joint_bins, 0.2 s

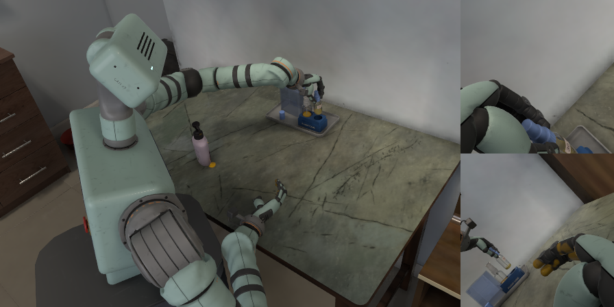R joints 25 32 -67 119 100 47 -11, 380 50 88, 28 96 5, 96 -28 0, 43, tips -22 21 90, 18 76 105, 4 77 105. L joints 63 53 -43 87 51 -80 89, 690 282 135, 25 -1 -97, -92 -33 -23, 13, tips 13 -25 104, 17 -51 105, 3 -51 105. Torso joints 184. Base. Camera 88 -700 887, 21 74 -64, 92 -38 -14

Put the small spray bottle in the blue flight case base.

128 128 128 128 128 128 128 133 128 128 128 128 128 128 128 128 128 128 128 128 128 128 128 128 0 128 128 128 128 128 128 128 128 128 128 128 128 128
